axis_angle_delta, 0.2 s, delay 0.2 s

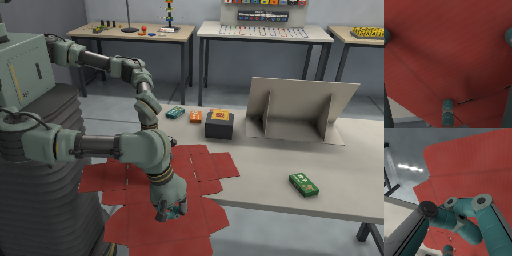R 705 -352 882, 28 7 -96, -87 43 -22, 88, tips 0 30 95, -13 -6 113, -96 55 128. L 533 -26 794, 0 0 -100, 32 -95 0, 142, tips 0 82 146, 71 -42 146, -72 -42 146. Base. Camera 808 -880 1469, -12 86 -50, 99 15 1

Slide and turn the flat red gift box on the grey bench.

right position: 0.1 0.1 -0.1; rotation: 0.27 0.96 0.09 0.1; gripper: 9.0; thumb: 0.0 -0.2 0.7; index: -0.6 -0.4 -1.3; middle: -0.2 0.1 -0.2
left position: -3.0 -1.9 -1.3; rotation: 0.01 0.02 1.00 10.6; gripper: 13.8; thumb: 0.0 0.0 0.1; index: 0.0 0.1 0.1; middle: 0.1 0.1 0.0
base: 0.0 0.0 0.0
